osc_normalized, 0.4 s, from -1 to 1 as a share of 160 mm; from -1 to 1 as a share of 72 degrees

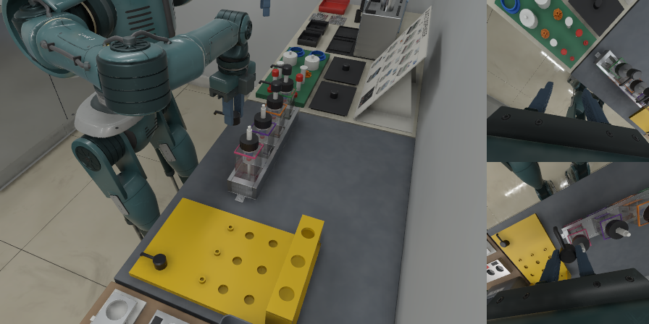R 339 -57 243, -1 -1 -100, 20 98 -1, 29. L 239 419 316, 1 1 -100, 47 -89 0, 56. Base. Camera 629 -689 740, -28 68 -68, 92 39 0

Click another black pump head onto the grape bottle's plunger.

[0.142, 0.588, 0.091, 0.000, 0.000, 0.000, 0.62, 0.000, 0.000, 0.000, 0.000, 0.000, 0.000, -0.01, 0.000, 0.000, 0.000]
